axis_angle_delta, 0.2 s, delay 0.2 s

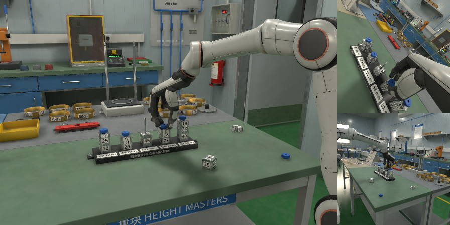R 686 170 879, 1 -1 -100, 87 50 1, 26, tips 21 43 177, 33 90 178, 9 90 178, -14 57 93, -30 56 84. Base. Camera -243 532 1219, 89 -36 -29, -38 -93 1

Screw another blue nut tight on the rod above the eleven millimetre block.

position: 0.1 0.0 0.0; rotation: 0.03 0.00 1.00 17.8; gripper: 1.7; thumb: 0.0 0.5 0.0; index: 0.0 -0.4 0.0; middle: 0.0 -0.5 0.0; ring: 0.0 0.0 -0.1; little: 0.0 0.0 0.0
base: 0.0 0.0 0.0
